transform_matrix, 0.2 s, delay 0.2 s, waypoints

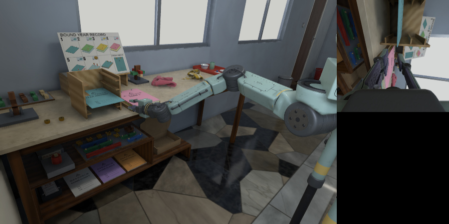R 987 -88 80, 92 -34 -18, 17 -6 98, 23. Base. Camera 356 731 521, 41 -81 -42, -88 -48 6
matrix: 0.341 0.167 0.925 0.987 0.940 -0.060 -0.336 -0.088 -0.001 0.984 -0.178 0.080; gripper: 0.023
base: 0.000 0.000 0.000

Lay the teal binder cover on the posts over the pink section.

matrix: 0.341 0.078 0.937 1.031 0.940 -0.032 -0.340 -0.012 0.003 0.996 -0.085 0.085; gripper: 0.022
